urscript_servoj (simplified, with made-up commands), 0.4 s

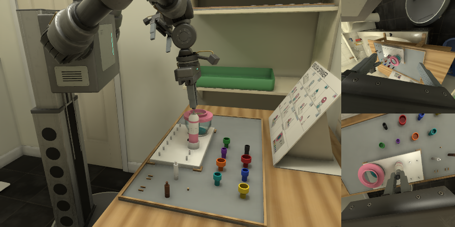R joints 125 37 -122 126 -68 9 10, 466 -275 182, 13 -4 -99, -28 -96 0, 12. L joints 160 -17 146 140 71 35 157, 340 136 331, -6 -59 -80, 51 67 -53, 110. Torso joints 689. Base. Camera 420 -1072 440, -3 94 -35, 100 3 -2
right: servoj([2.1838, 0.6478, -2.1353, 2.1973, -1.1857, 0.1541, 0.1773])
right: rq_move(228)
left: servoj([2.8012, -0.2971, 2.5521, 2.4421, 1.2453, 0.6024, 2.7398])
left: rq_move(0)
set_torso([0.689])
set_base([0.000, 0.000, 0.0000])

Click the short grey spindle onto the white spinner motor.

right: servoj([2.1602, 0.6472, -2.1401, 2.1979, -1.1793, 0.1276, 0.1797])
right: rq_move(240)
set_base([0.000, 0.000, -0.0003])
